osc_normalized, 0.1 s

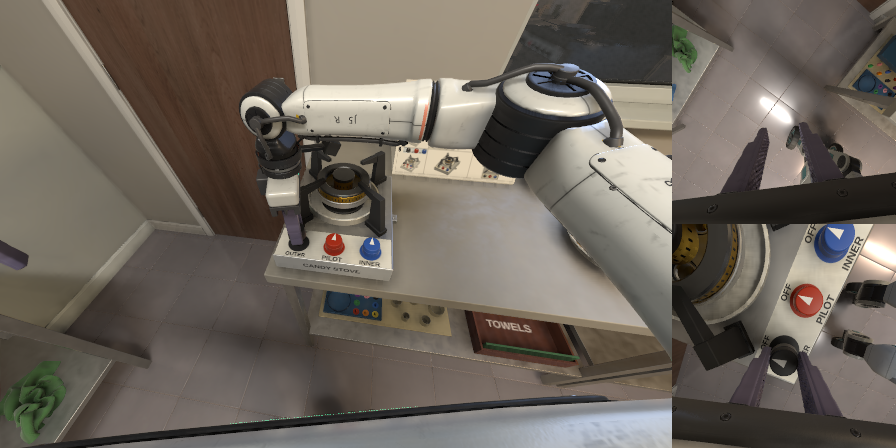R 467 60 107, 0 -1 -100, -100 -4 0, 38. L 330 449 229, 0 0 -100, 54 -84 0, 44. Base. Camera 147 -6 494, 65 -5 -76, -7 -100 0

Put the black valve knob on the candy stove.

[0.000, 0.001, -0.028, 0.000, 0.000, 0.000, 0.57, 0.000, 0.000, 0.000, 0.000, 0.000, 0.000, 0.32, 0.000, 0.000, 0.000]
